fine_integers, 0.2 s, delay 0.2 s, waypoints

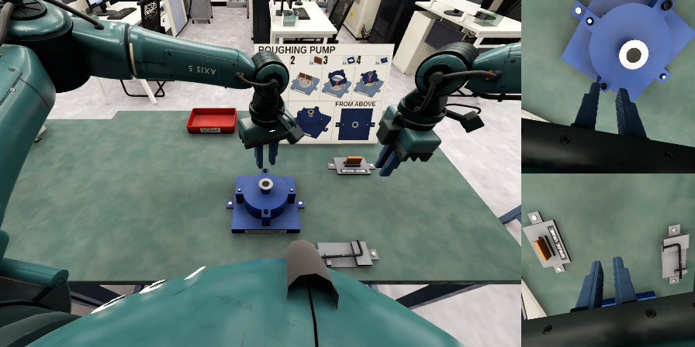R 466 -200 145, 0 0 -100, -99 -17 0, 14. L 469 63 116, -1 0 -100, -52 85 0, 22. Base. Head 10 49. Camera 106 13 487, 65 11 -75, 17 -99 0
46566,-19984,14516,-24002,20253,-41,1423,46900,6264,11632,8510,-30119,6,2197,0,0,0,1699,8516

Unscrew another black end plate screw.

46456,-19921,14477,-24001,20253,-39,1423,47885,6433,9632,-5228,-30836,80,2197,-41,-32,0,1746,8392
